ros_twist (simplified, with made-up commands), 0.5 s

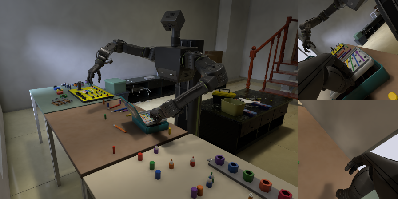R 581 -199 217, 0 0 -100, 98 18 0, 44, tips 13 11 104, 20 67 105, 5 68 105, -9 33 55, -18 33 50. L 433 280 64, -11 -34 -93, 17 92 -35, 0, tips 12 -35 103, 19 -44 105, 5 -44 105, -9 -36 47, -18 -35 43. Base. Camera 1061 1058 517, -56 -77 -31, -81 59 0

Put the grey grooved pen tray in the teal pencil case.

right_twist: {linear: {x: 0.000, y: 0.000, z: 0.000}, angular: {x: 0.00, y: 0.00, z: 0.00}}
right_gripper: {position: 0.044}
right_thumb: {thumb_x: 0.000, thumb_y: 0.000, thumb_z: 0.000}
right_index: {index_x: 0.000, index_y: 0.000, index_z: 0.000}
right_middle: {middle_x: 0.000, middle_y: 0.000, middle_z: 0.000}
right_ring: {ring_x: 0.000, ring_y: 0.000, ring_z: 0.000}
right_little: {little_x: 0.000, little_y: 0.000, little_z: 0.000}
left_twist: {linear: {x: -0.004, y: 0.001, z: -0.019}, angular: {x: -0.02, y: -0.06, z: 0.01}}
left_gripper: {position: 0.000}
left_thumb: {thumb_x: 0.000, thumb_y: 0.000, thumb_z: 0.000}
left_index: {index_x: 0.000, index_y: 0.000, index_z: 0.000}
left_middle: {middle_x: 0.000, middle_y: 0.000, middle_z: 0.000}
left_ring: {ring_x: 0.000, ring_y: 0.000, ring_z: 0.000}
left_little: {little_x: 0.000, little_y: 0.000, little_z: 0.000}
cmd_vel: {linear: {x: 0.000, y: 0.000}, angular: {z: 0.000}}
